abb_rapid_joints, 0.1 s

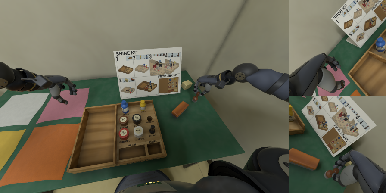R joints 68 93 -73 116 87 -47 3, 459 -405 113, 1 0 -100, 94 34 1, 11, tips 16 32 124, 23 58 126, 6 58 125, -10 41 57, -21 40 52. L joints 83 70 -69 124 75 -73 35, 486 245 202, 0 0 -100, -94 34 0, 36, tips 15 -21 125, 24 -72 125, 6 -72 126, -10 -40 66, -21 -39 59. Torso joints 633. Base. Head -12 49. Camera 127 -17 542, 65 -14 -75, -21 -98 0
T_ROB_R: MoveAbsJ [67.5,93.3,-73.3,115.6,86.6,-47.0,3.5], vmax, fine, tool0;
T_ROB_R: g_MoveTo 10.8;
T_ROB_R: Set_thumb [15.6,32.3,124.4];
T_ROB_R: Set_index [23.5,58.0,125.6];
T_ROB_R: Set_middle [6.2,58.2,125.2];
T_ROB_R: Set_ring [-9.6,40.8,57.2];
T_ROB_R: Set_little [-21.3,40.2,51.8];
T_ROB_L: MoveAbsJ [83.4,69.6,-69.5,123.8,75.2,-72.9,35.4], vmax, fine, tool0;
T_ROB_L: g_MoveTo 36.1;
T_ROB_L: Set_thumb [15.3,-21.2,124.8];
T_ROB_L: Set_index [23.5,-72.1,125.3];
T_ROB_L: Set_middle [5.8,-72.5,125.7];
T_ROB_L: Set_ring [-10.1,-40.2,65.9];
T_ROB_L: Set_little [-21.1,-39.0,59.2];
Set_torso [633.1];
Set_base [0.0,0.0,0.0];
Set_head [-12.2,48.7];

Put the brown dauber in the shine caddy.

T_ROB_R: MoveAbsJ [69.7,93.1,-70.0,117.0,89.2,-51.8,2.7], vmax, fine, tool0;
T_ROB_R: g_MoveTo 0.0;
T_ROB_R: Set_thumb [16.4,40.9,122.1];
T_ROB_R: Set_index [22.5,53.4,124.4];
T_ROB_R: Set_middle [6.0,53.7,123.5];
T_ROB_R: Set_ring [-10.6,41.7,56.2];
T_ROB_R: Set_little [-21.0,40.5,51.5];
T_ROB_L: Set_thumb [15.4,-21.2,124.8];
T_ROB_L: Set_ring [-10.2,-40.3,66.1];
T_ROB_L: Set_little [-20.7,-39.0,59.2];
